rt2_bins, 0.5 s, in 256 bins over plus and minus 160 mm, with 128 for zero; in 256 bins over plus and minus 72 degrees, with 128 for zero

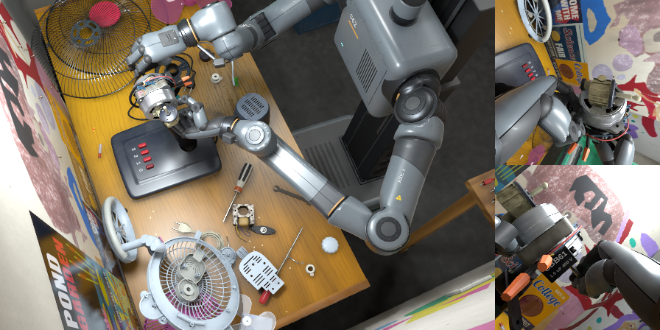R 675 -89 391, 64 -10 -77, 76 21 61, 0, tips 15 44 122, 24 50 124, 6 49 121, -14 43 56. L 617 2 370, 39 -87 30, -68 -5 73, 0, tips 18 -36 108, 24 -53 109, 6 -44 65, -13 -41 57. Base. Camera 675 587 1384, -16 -35 -93, -94 33 4

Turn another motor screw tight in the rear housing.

0 128 128 128 128 128 128 255 128 128 128 128 128 128 128 128 128 128 128 128 128 128 128 128 127 128 255 126 141 136 129 115 137 128 128 128 128 128 128 128 128 128
